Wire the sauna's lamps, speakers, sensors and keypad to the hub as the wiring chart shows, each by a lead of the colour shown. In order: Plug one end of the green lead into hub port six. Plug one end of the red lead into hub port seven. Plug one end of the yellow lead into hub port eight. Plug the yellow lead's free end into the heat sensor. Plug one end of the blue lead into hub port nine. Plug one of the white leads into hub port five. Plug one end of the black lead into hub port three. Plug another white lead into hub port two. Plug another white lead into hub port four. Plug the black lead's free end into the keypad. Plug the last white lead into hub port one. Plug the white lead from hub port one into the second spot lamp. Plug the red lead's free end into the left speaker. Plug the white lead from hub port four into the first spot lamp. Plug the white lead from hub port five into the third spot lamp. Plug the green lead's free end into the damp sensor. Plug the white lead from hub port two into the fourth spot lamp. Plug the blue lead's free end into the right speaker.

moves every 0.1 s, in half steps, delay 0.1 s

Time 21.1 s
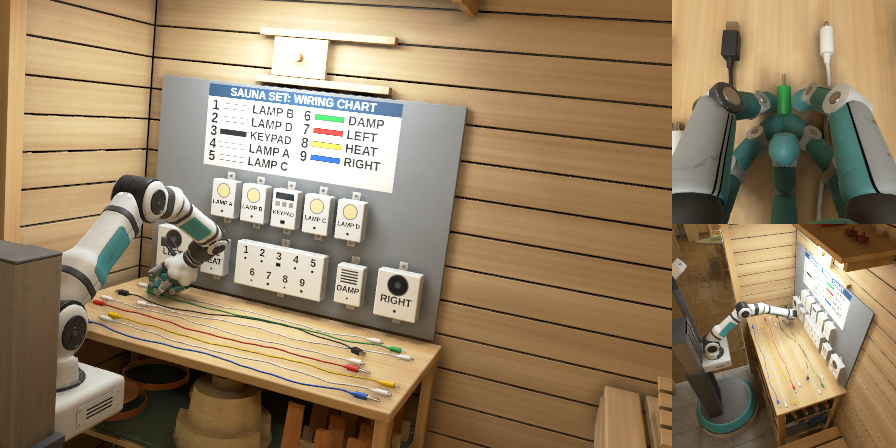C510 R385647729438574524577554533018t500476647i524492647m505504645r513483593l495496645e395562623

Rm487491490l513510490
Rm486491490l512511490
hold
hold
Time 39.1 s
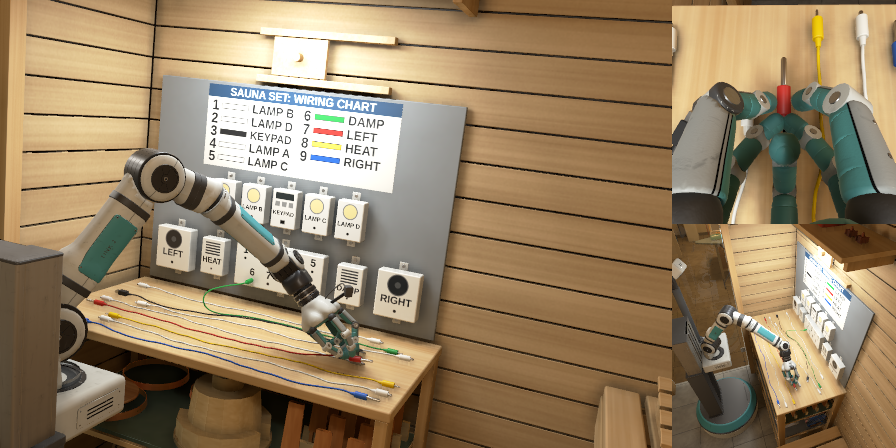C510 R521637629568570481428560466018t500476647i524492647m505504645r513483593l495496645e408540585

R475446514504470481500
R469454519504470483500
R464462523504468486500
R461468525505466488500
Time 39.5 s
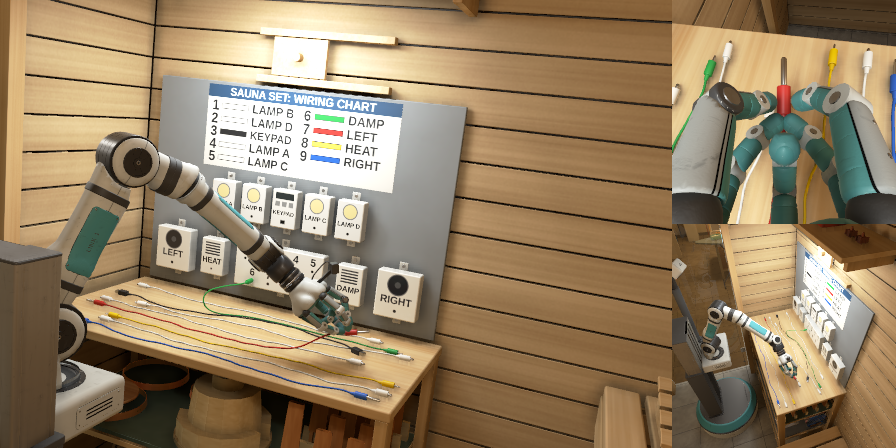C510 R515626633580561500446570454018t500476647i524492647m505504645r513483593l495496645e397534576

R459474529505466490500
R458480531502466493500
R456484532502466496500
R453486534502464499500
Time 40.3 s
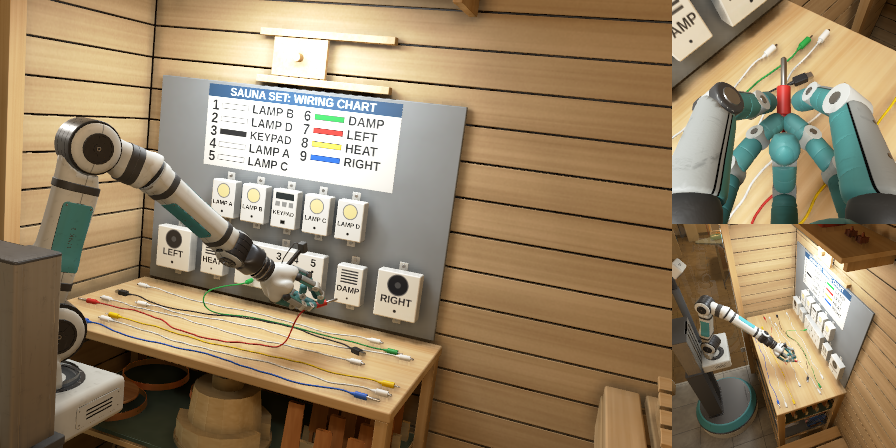C510 R494619651570556545483574434018t500476647i524492647m505504645r513483593l495496645e385530566

R449496545493466504500
R449496548493466504500
R447496552491466505500
R444498555488466505500
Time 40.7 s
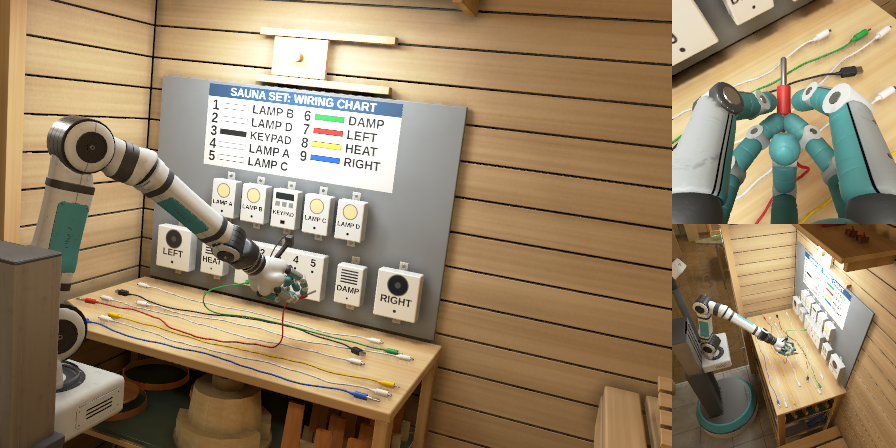C510 R483618661557560556497570428018t500476647i524492647m505504645r513483593l495496645e383530566

R440502559485468504500
R436502564484468503500
R433504567486468502500
R433508572487470503500
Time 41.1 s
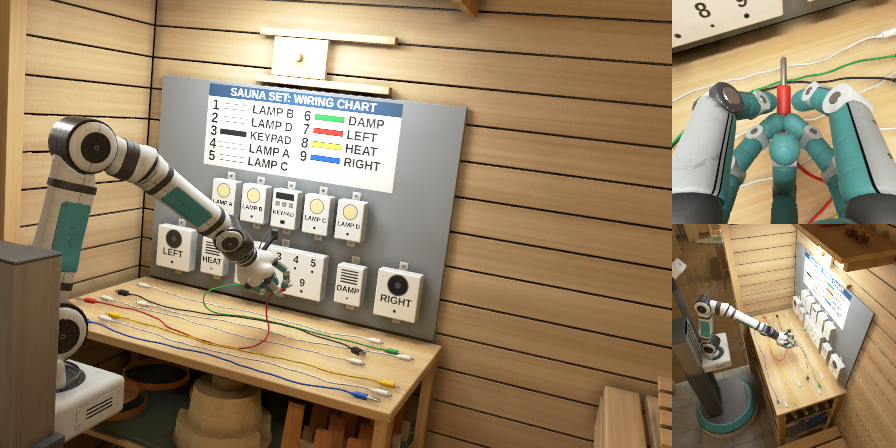C510 R467620676539569561517560422018t500476647i524492647m505504645r513483593l495496645e384530569

R437514577488472502500
R447522579490476501500
R467530585494482502500
R489534586497486503500
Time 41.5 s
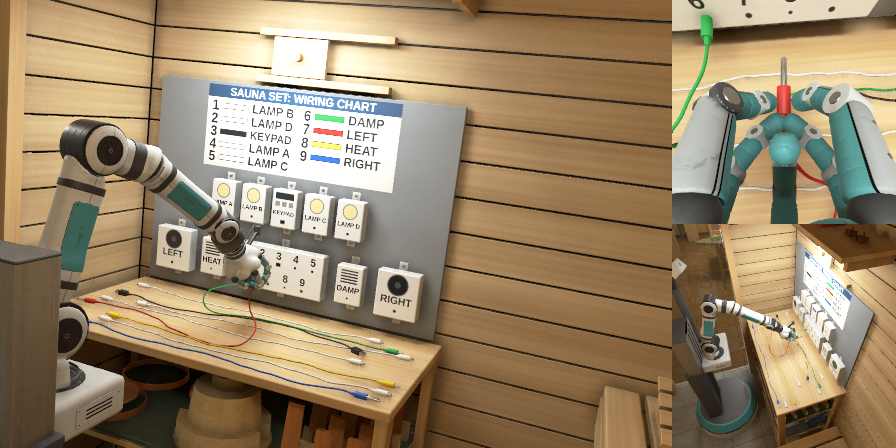C510 R456624692529574561529554421018t500476647i524492647m505504645r513483593l495496645e389533580

R503526566
R509514542
R507502518503498500500
R504498505
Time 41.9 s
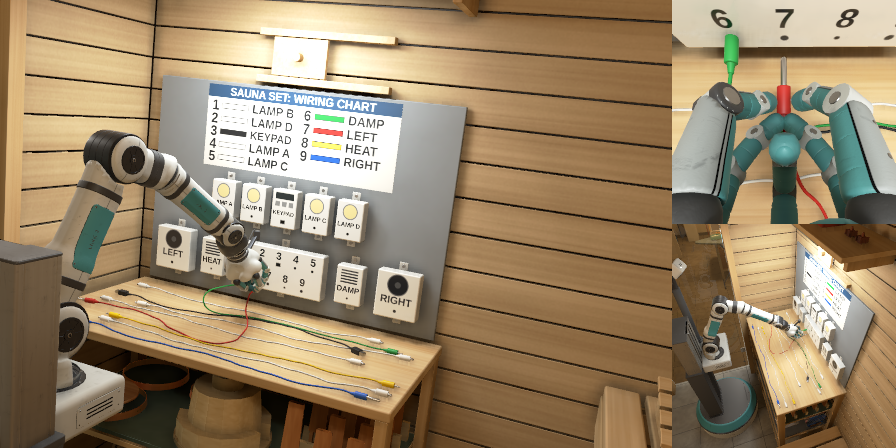C510 R456630705525575562532554422018t500476647i524492647m505504645r513483593l495496645e394537589

hold
hold
hold
hold
hold
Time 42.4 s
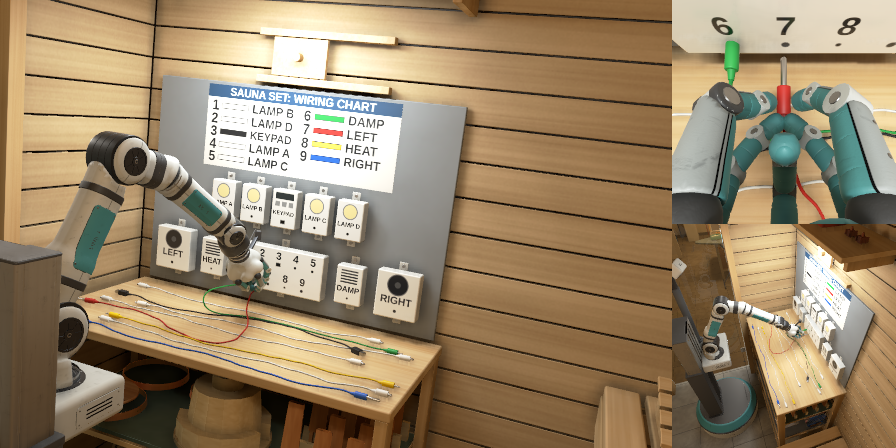C510 R457630705525574562533554423018t500476647i524492647m505504645r513483593l495496645e394537589

R502498496
hold
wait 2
R502498506
R506498513
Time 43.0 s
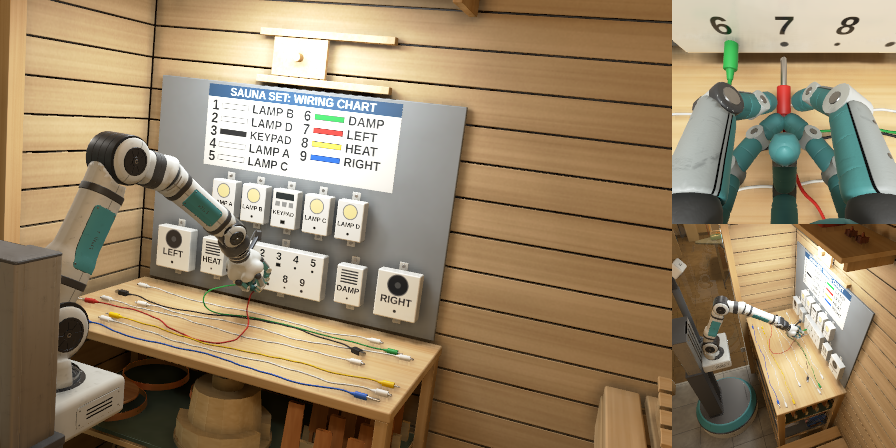C510 R457630705525574562532554423018t500476647i524492647m505504645r513483593l495496645e394537589

R509498514
R506498510
R504498507
R501496504
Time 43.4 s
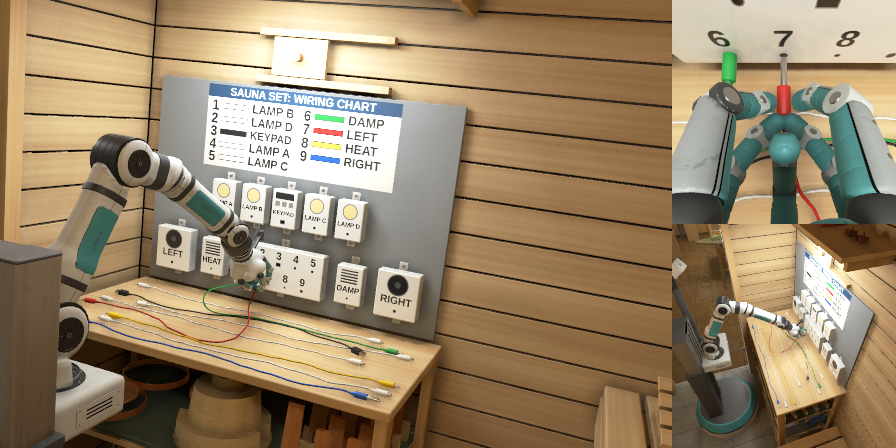C510 R458630709525574562532554423018t500476647i524492647m505504645r513483593l495496645e395538591

R503496503
R503496503
hold
hold
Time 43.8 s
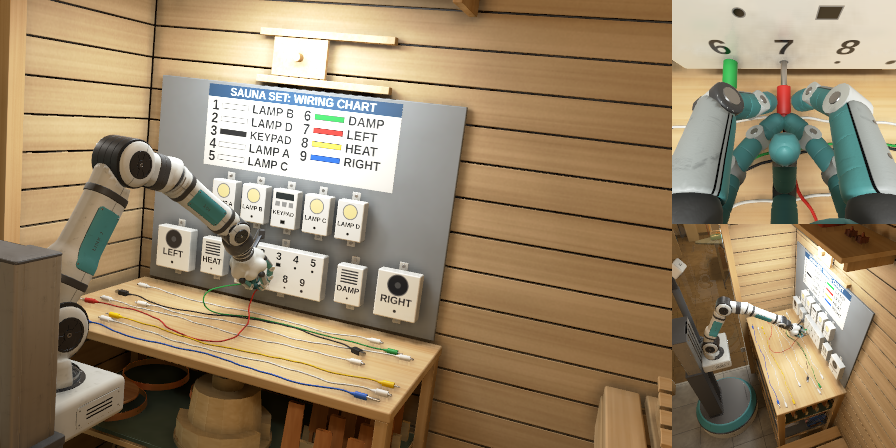C510 R459629710525574562533554423018t500476647i524492647m505504645r513483593l495496645e396539592

hold
R502494499
R501490502
R504492507
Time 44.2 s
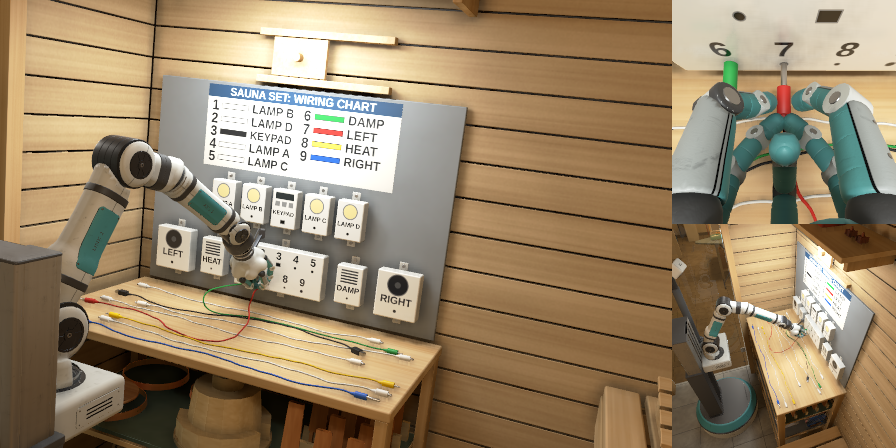C510 R459629710525574562532554423018t500476647i524492647m505504645r513483593l495496645e395538592

R505496509
R506498510
R506496513
R507496515
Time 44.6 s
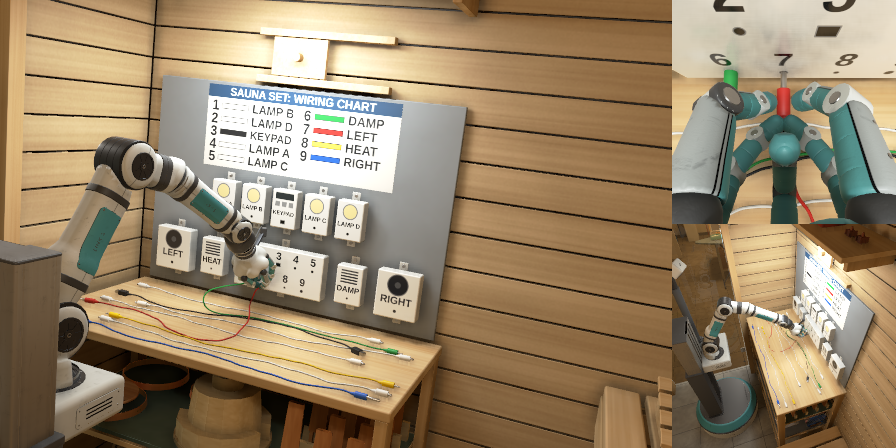C510 R460628713525574562533554422018t500476647i524492647m504505645r513483593l493498645e397540594

R506498513
R506496513
R507498518
R510498521m494488492l513502492
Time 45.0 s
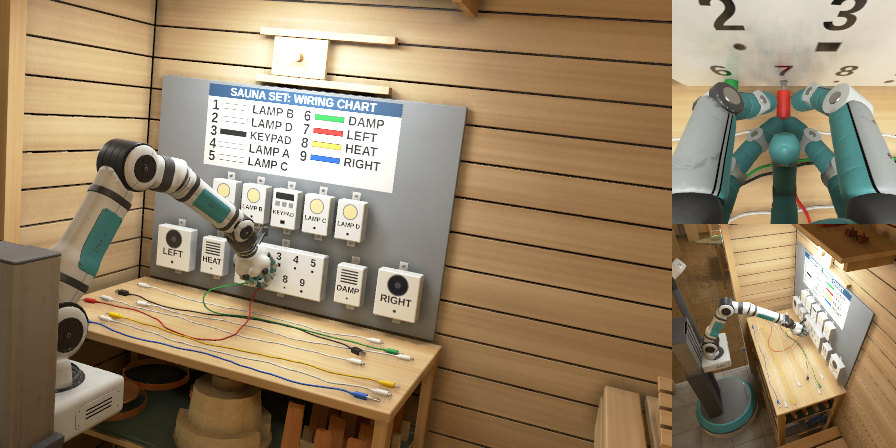C510 R460628714524575562532554422019t500476647i524492647m502508645r513483593l491500645e397541596

R509500523m494488492l513502492
R509502523
R507498518
R505500509
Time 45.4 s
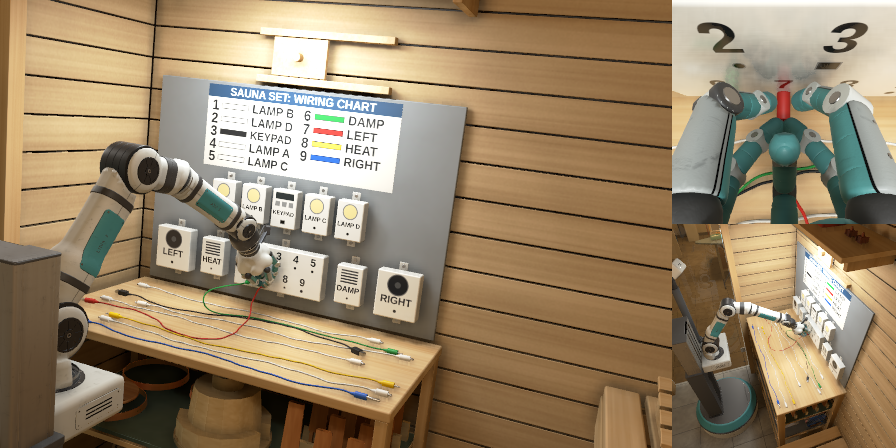C510 R462628717524575562532554422020t500476647i524492647m501508645r513483593l491501646e398542597

R500502500
R498504494
R498502491
R498500494l510505493
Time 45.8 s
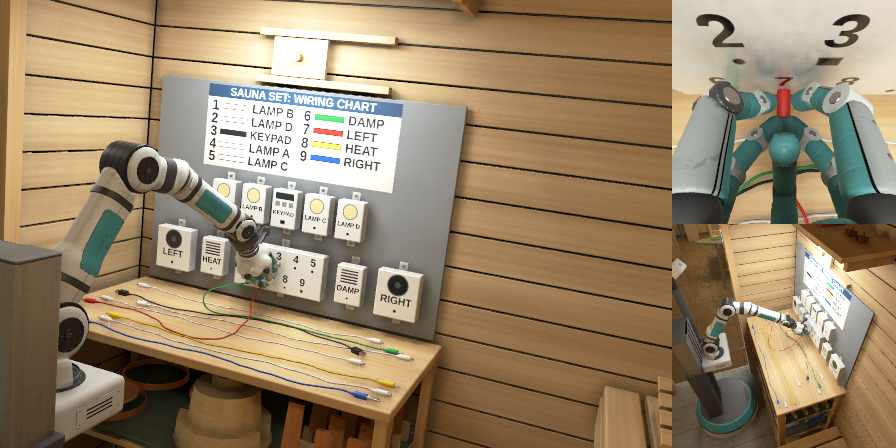C510 R461629716525574562533554422018t500476647i524492647m504504645r513483593l494497645e398541596

Rm491492493l509507493
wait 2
Rl509506493
Rm504506501l493498501
hold
Rm504506501l493498501
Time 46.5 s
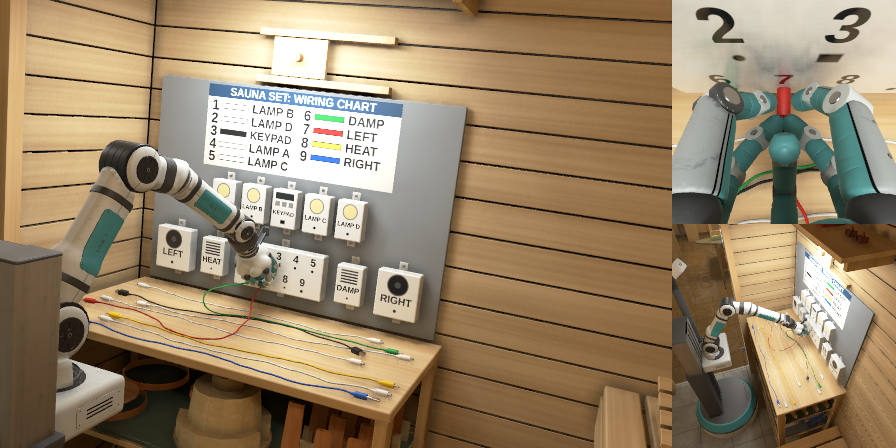C510 R461628716525574562532554423019t500476647i524492647m505506645r513483593l492497644e398541596

R500498497m505506501l493497500
Rm503505501l496499501
Rm502503501l498499501
hold
